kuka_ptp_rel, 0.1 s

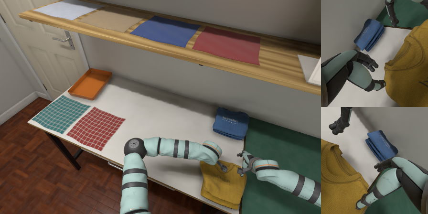R joints 111 54 -89 107 84 -76 99, 580 -65 895, 0 0 -100, 99 17 0, 81, tips 12 -11 103, 18 88 105, 3 90 106. L joints 90 54 -63 112 85 -96 98, 564 84 895, 0 0 -100, -99 17 0, 33, tips 12 -16 104, 18 -63 105, 3 -62 105. Torso joints 144. Base. Camera 117 202 1641, 64 22 -74, 38 -92 5

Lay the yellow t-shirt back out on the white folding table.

R: PTP_REL {A1 0.14, A2 -0.05, A3 -0.12, A4 -0.17, A5 0.53, A6 -0.28, A7 -0.01}
R: SET_thumb({thumb_x -0.1, thumb_y 5.3, thumb_z 0.7})
R: SET_index({index_x -0.6, index_y -3.5, index_z 0.7})
R: SET_middle({middle_x -0.1, middle_y -3.1, middle_z 0.1})
L: PTP_REL {A1 0.13, A2 -0.09, A3 -0.09, A4 -0.03, A5 0.09, A6 -0.22, A7 0.40}
L: GRIP(32.2)
L: SET_index({index_x -0.4, index_y 0.9, index_z -0.2})
